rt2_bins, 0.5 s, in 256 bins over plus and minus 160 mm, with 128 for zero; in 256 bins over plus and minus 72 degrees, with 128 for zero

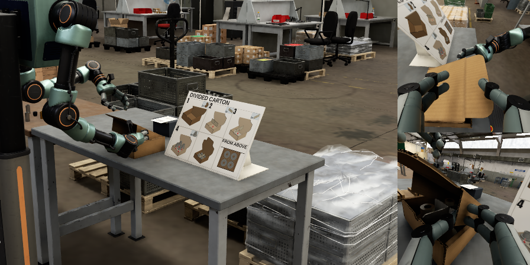R 440 -88 918, 79 60 -10, 61 -76 23, 7, tips 0 -14 146, 12 13 147, -12 7 146. L 432 36 1021, 0 -82 -57, -100 0 0, 50, tips 0 34 146, 12 -33 146, -12 -33 147. Base. Camera -912 -1760 1548, 69 67 -28, 70 -71 1

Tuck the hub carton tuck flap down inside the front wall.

0 128 128 128 128 128 128 255 128 128 128 128 128 128 128 128 128 116 127 105 129 113 128 155 128 128 128 128 128 128 128 128 128 128 128 128
